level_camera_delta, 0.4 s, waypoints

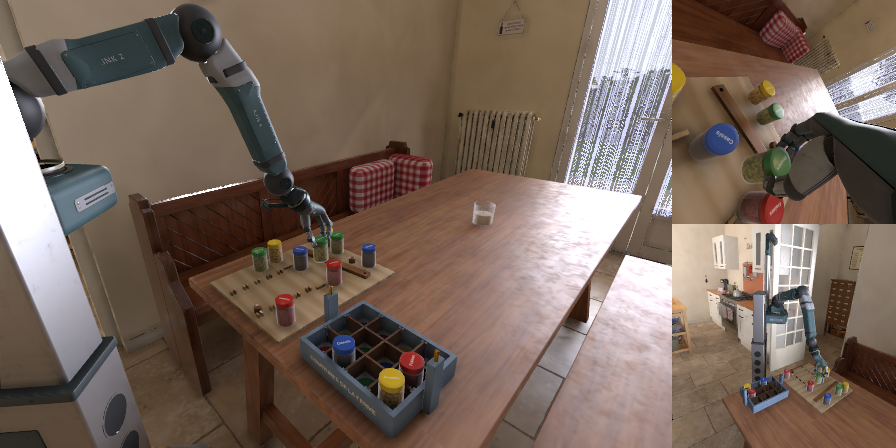R -58 436 920, 21 97 -13, 55 0 84, 39, tips 16 20 124, 24 74 125, 7 73 125. Base. Camera 1303, -1 39 92, 100 2 0

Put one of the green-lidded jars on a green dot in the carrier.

R542455431500516500486t501513498i499493499m500494498 B500500500
